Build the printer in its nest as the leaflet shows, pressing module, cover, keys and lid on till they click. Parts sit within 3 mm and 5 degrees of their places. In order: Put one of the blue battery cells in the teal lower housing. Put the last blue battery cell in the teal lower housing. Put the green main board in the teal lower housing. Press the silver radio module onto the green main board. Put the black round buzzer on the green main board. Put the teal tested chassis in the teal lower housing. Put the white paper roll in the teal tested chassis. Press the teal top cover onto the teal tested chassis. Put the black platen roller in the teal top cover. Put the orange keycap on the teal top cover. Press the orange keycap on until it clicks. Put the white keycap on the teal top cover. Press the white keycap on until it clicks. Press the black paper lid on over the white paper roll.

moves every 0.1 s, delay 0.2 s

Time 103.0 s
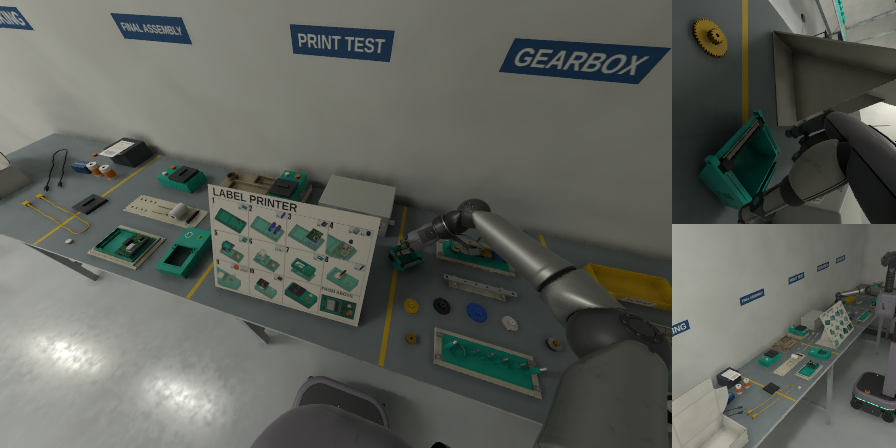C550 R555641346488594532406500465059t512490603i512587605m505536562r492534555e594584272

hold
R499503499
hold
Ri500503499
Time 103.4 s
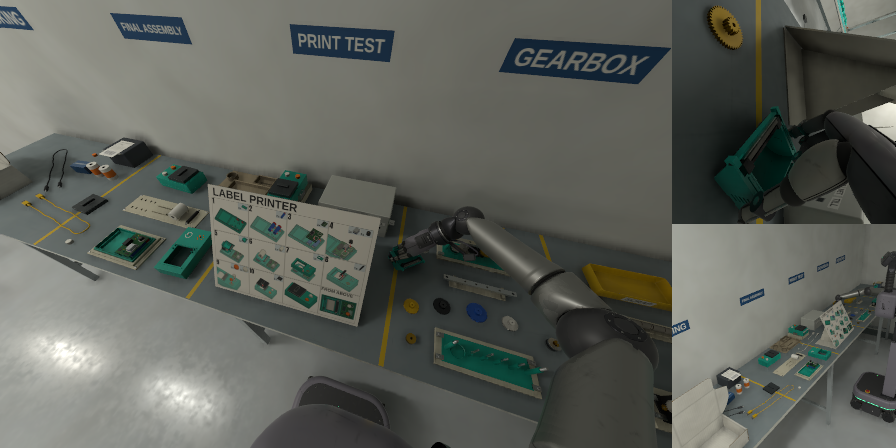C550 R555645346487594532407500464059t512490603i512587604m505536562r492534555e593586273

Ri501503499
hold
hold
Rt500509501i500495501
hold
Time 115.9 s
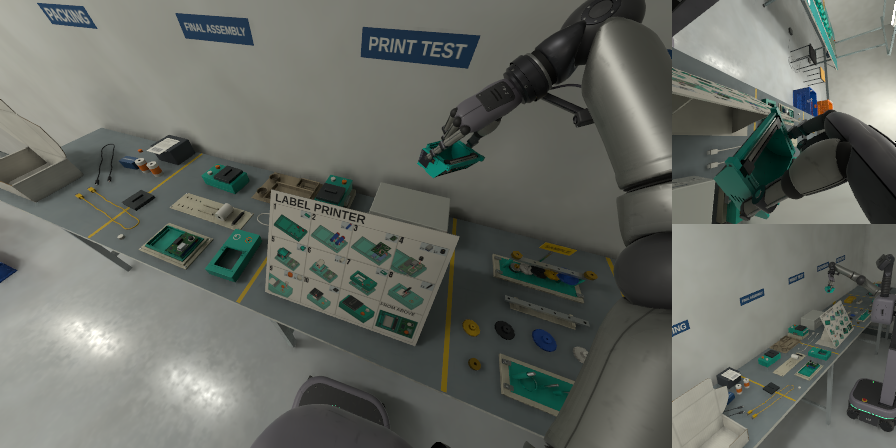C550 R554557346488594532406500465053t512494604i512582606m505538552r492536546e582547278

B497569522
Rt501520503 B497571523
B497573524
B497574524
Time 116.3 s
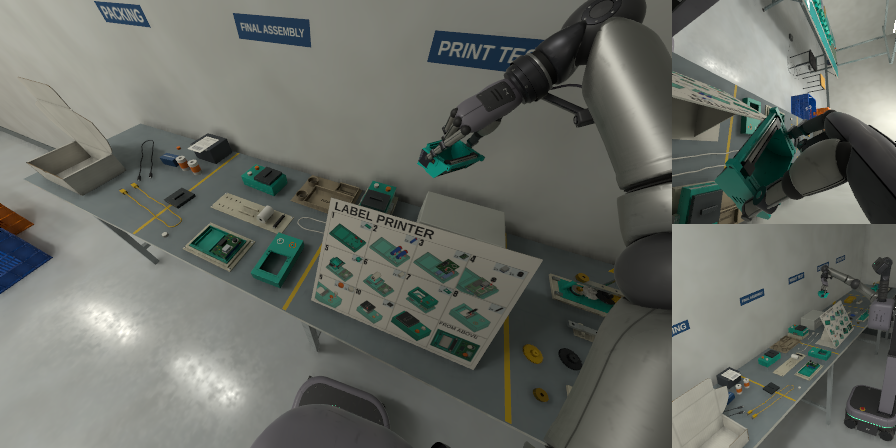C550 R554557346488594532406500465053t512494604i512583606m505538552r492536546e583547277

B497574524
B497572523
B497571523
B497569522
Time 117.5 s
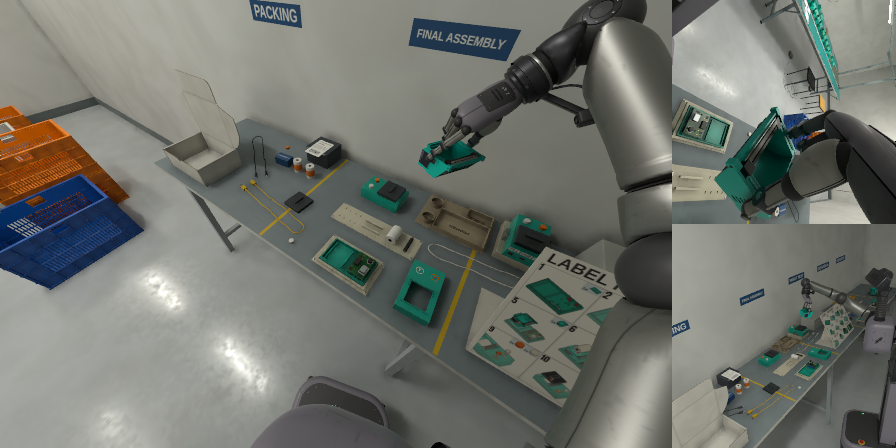C550 R554557346488594532406500465053t512494605i512583606m505538552r492536546e586547276

B499523507
B500516505
B500508503
Rt502519503
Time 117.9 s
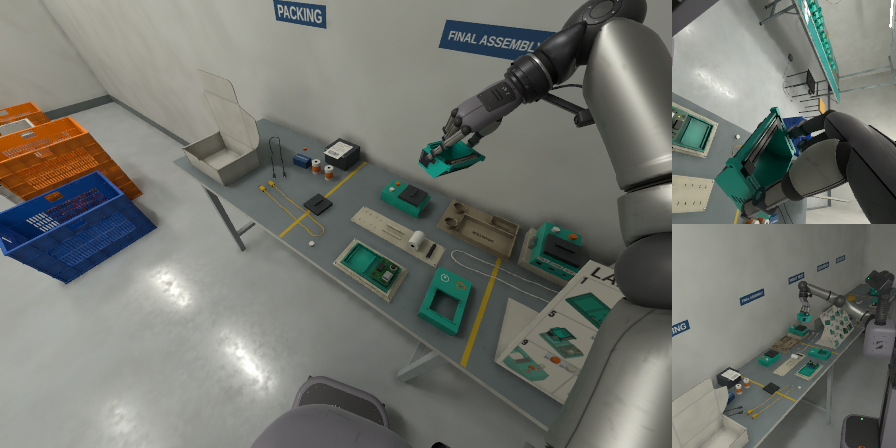C550 R554557346488594532406500465053t512494605i512583606m505538552r492536546e584547277

hold
hold
hold
hold
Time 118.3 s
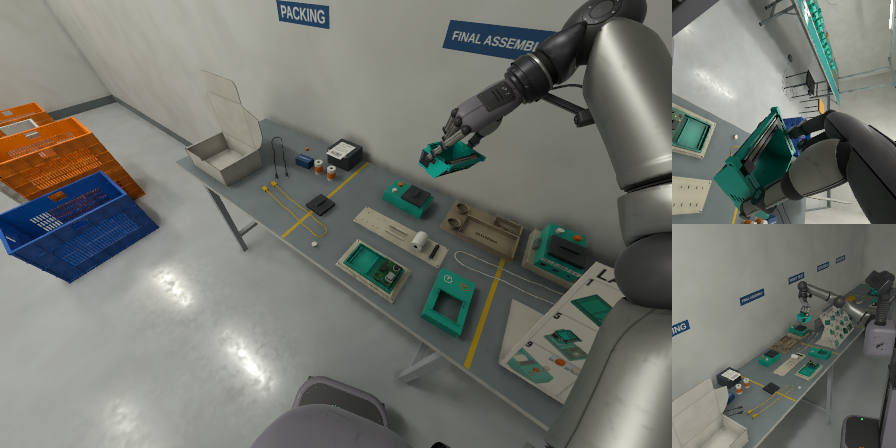C550 R554557346488594532406500465053t514494605i512582606m505538552r492536546e582547278

Rt499520503i501481502
hold
hold
R488506499499495499500
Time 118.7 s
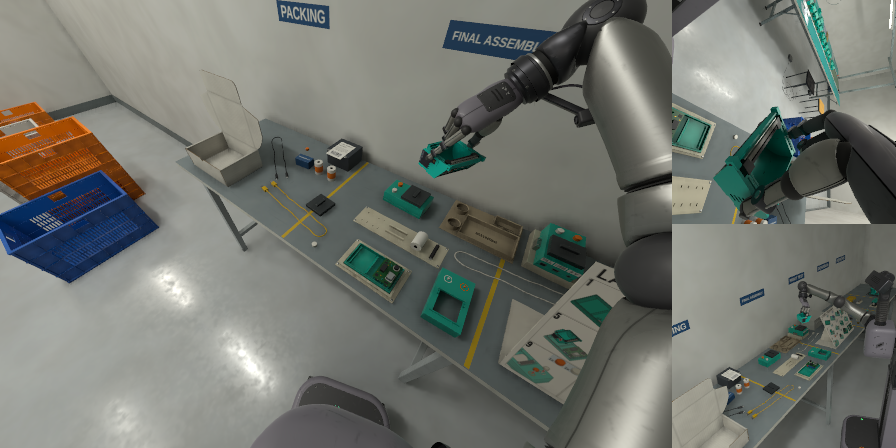C550 R554557346488594532406500465053t513494605i513582606m505538552r492536546e583547277

R476513499498489499500
R461524499497481498500
R450531499496476497500
R444538499496472497500
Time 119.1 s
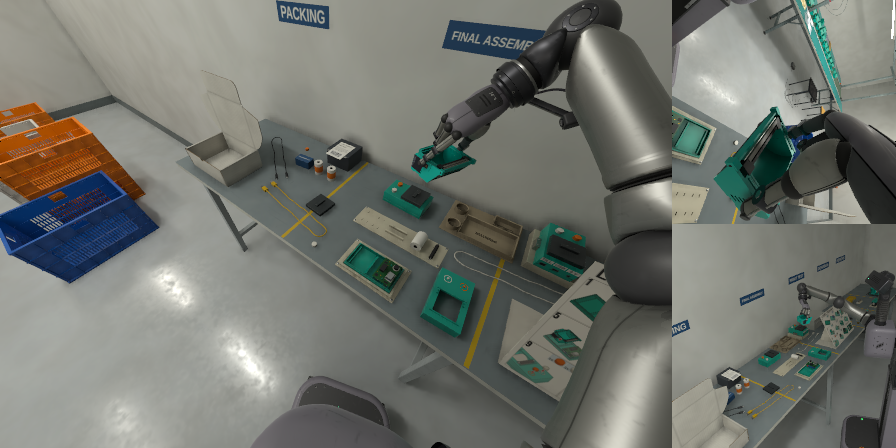C550 R549559346486595530410500457053t513494605i513582606m505538552r492536546e581548279

R443543499495471497500
R452552499496476498500
R464560499497484498500e486529515
R480567498499492499500e502533508
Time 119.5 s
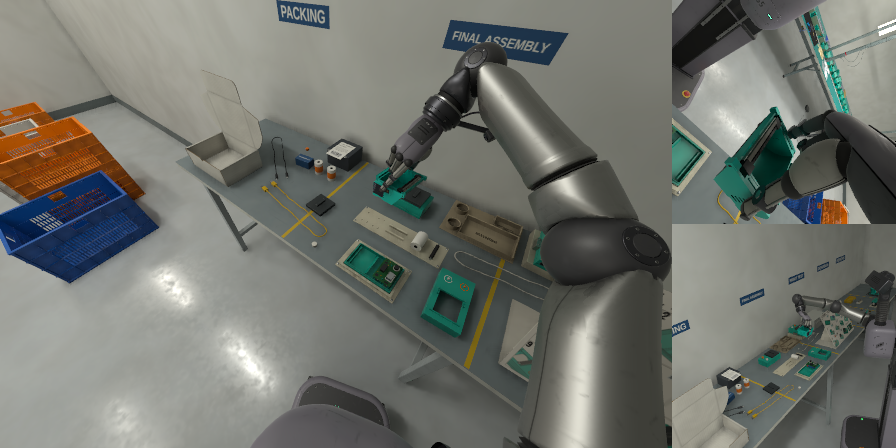C550 R531574345481596519429500430053t513494605i513582606m505538552r492536546e572552287

R492571498e510536503
R498573498e512535500
R499573499e509534499
R499572499
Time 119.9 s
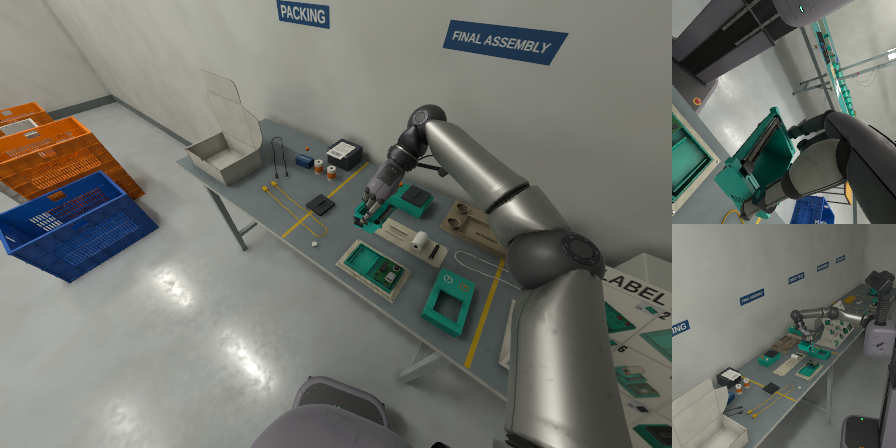C550 R524601345481597515437499423053t513494605i513582606m505538552r492536546e571566291

R499569499
R500561499
R500550499e496526501
R499534499
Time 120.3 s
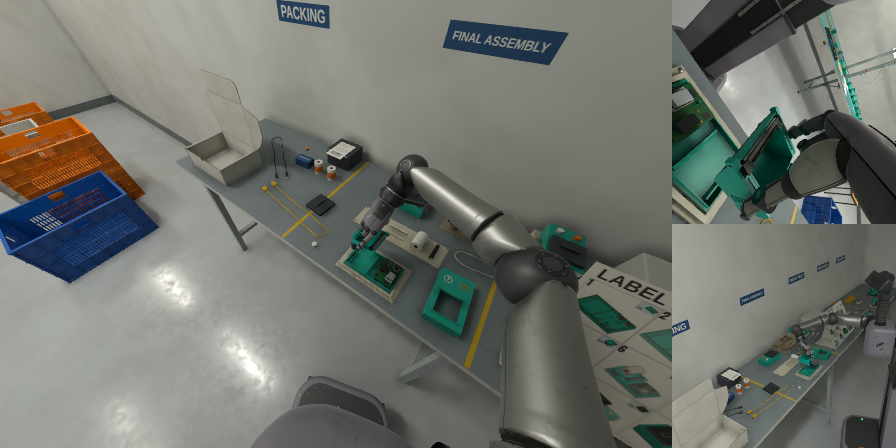C550 R524626345481597515437499423053t513494605i513582606m505538552r492536546e572577291

R499521499
R499509500
hold
R499500499
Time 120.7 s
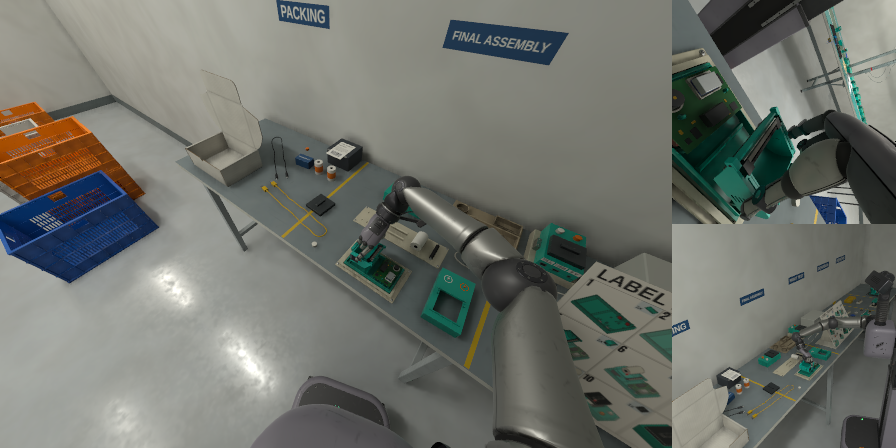C550 R524636345481597515437500423053t513494605i513582606m505538552r492536546e571582291

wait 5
R500498499
hold
hold
hold
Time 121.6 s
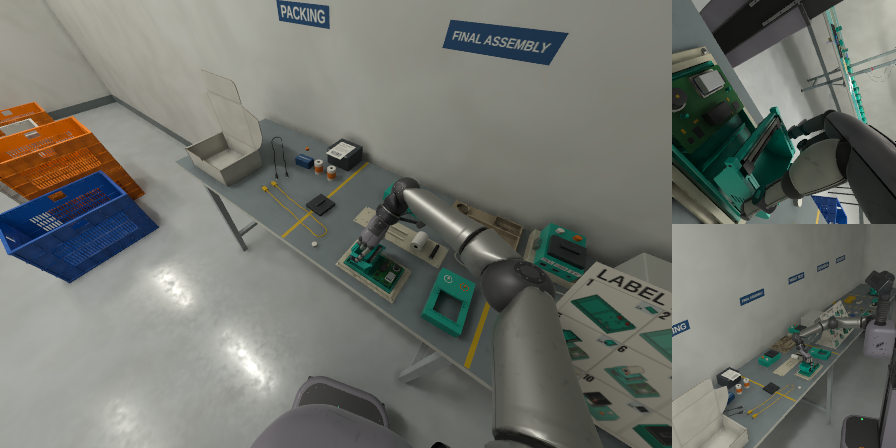C550 R524636345481597515436500423053t513494605i513582606m505538552r492536546e571582291

R499500499
R499500498500499500500
R498501497
R498500497500499501500
R499501498
hold
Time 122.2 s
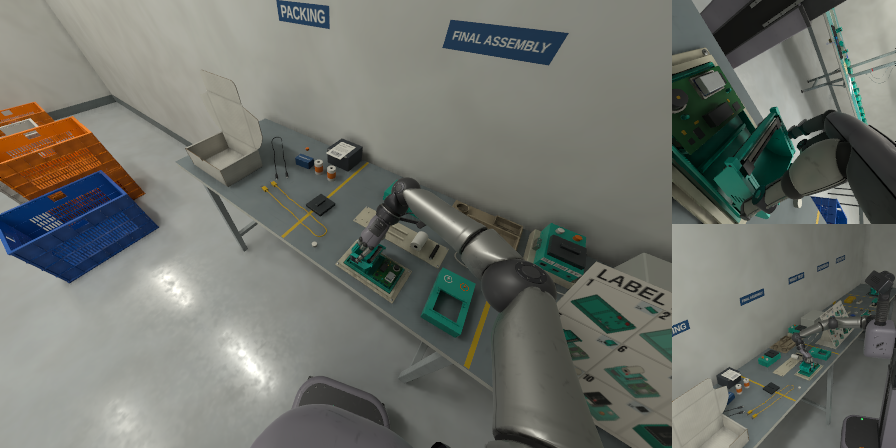C550 R524637345480597515437499422053t513494605i513582606m505538552r492536546e571582291

hold
R499501499
R499504499
R499507499
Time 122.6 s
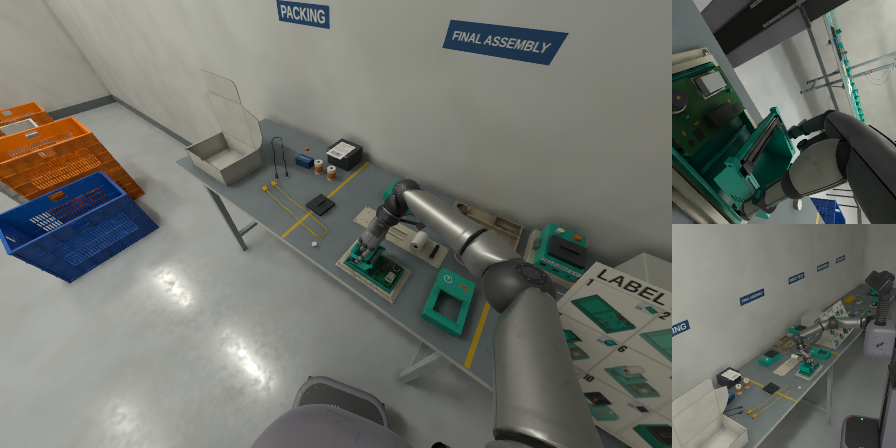C550 R524637344480597515437499422053t513494605i513582606m505538552r492536546e571583291

R499507500t501520503
R499506500
R499505500501500500500
R499504499502500501500
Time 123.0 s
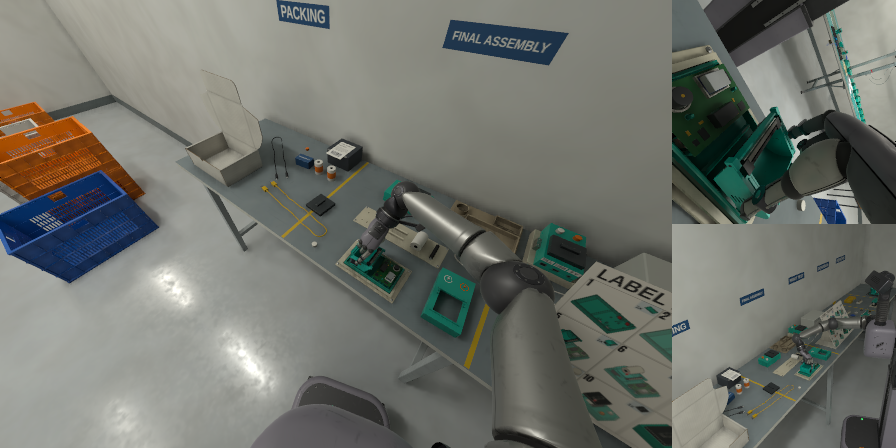C550 R524640344480597515437499422053t513494605i513583606m505538552r492536546e570584291

R500504498504500504500
R501504497505500506500
R502504497505500506500
R501504497503500505500
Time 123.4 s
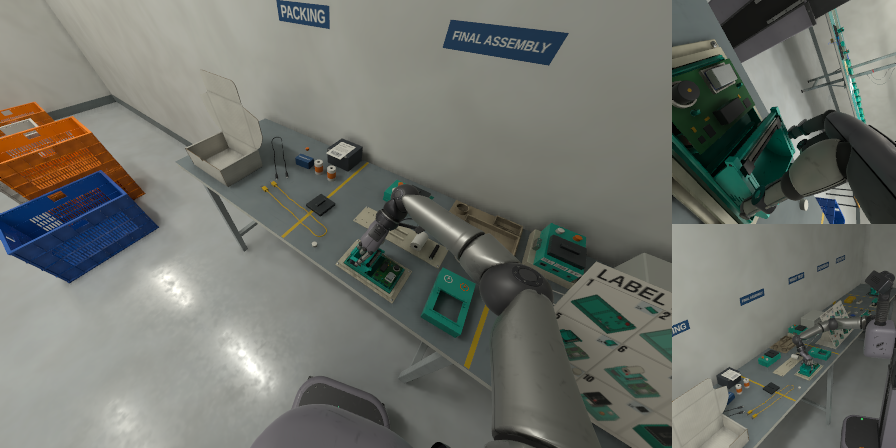C550 R524641344477596518437500422053t513494605i513583606m505538552r492536546e573585289

R500502498
R499501498501500501500
hold
hold
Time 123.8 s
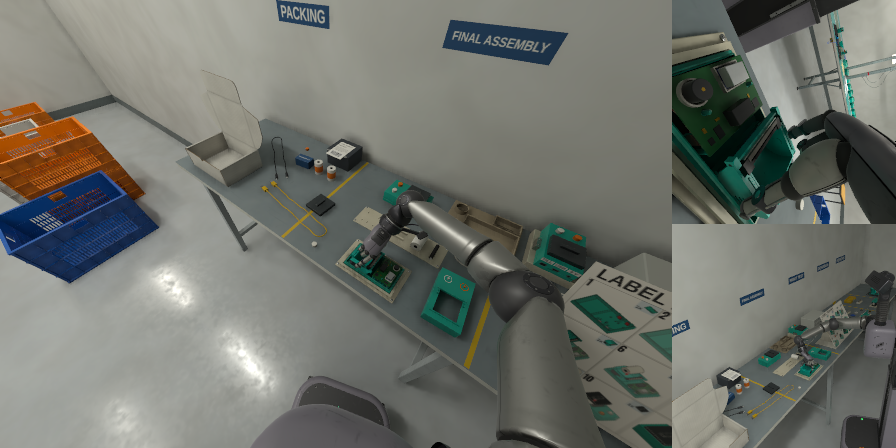C550 R524643344472594521437499422053t513494605i513582606m505538552r492536546e575586288

hold
Rt500510502i500490502
Rt501500500i500499500
Rt500499500i500501500
Rt500498499i500502499
Rt500498499i500502499
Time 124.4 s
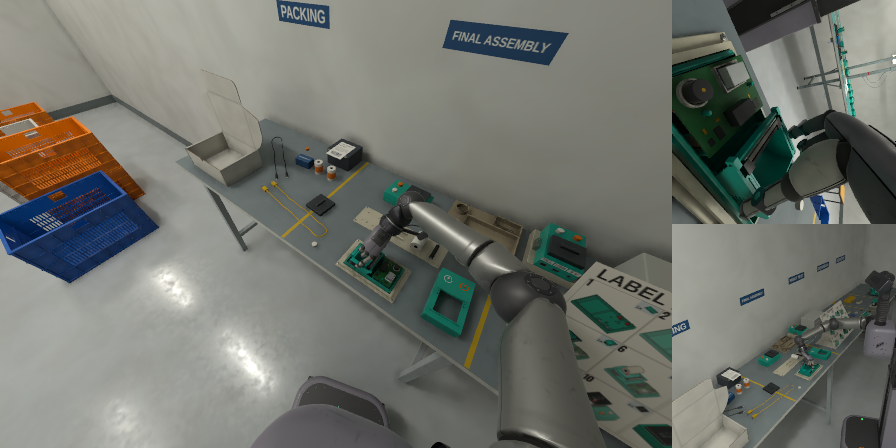C550 R524643344472593522437499422055t513493604i512584605m505538552r492536546e575586288

hold
hold
Rt502501501i501503499
Rt501501501i501504499
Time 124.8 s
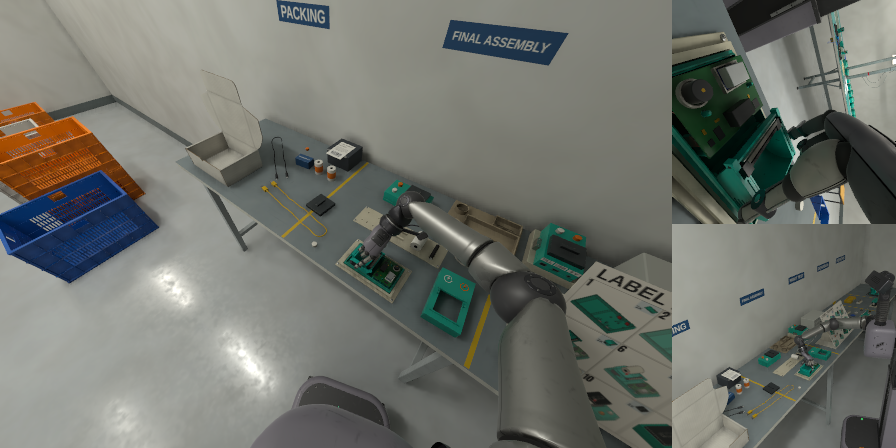C550 R524643344472593522437499422058t513490603i512584605m505538552r492536546e575586288

hold
Rt500501500
Ri500501500
Rt499500500i499499500
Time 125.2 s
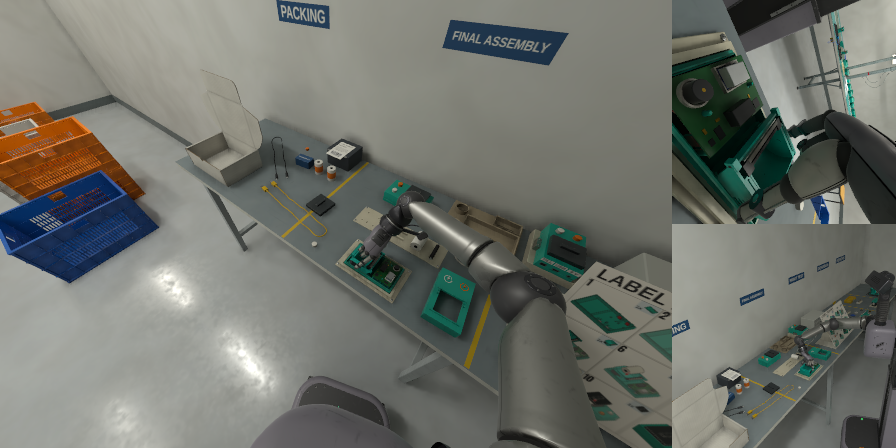C550 R524643344472594522437499422059t514490604i513587604m505538552r492536546e575586288

hold
R499492500i500501500m500500502r500499501
R499479500t500499500m500499505r500499504
R499463500m500498506r500499504e505486500
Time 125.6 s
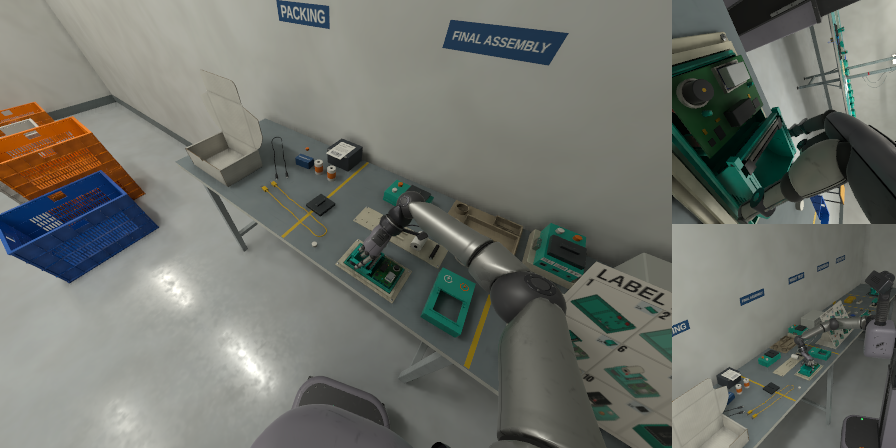C550 R524643344472594522437499422058t513491604i512587604m505538552r492536546e575586288

R499451499t500499500i500501500m500499506r500499505e506482500
R499451499m500500505r500499505
R499460499
R499474499r500500503
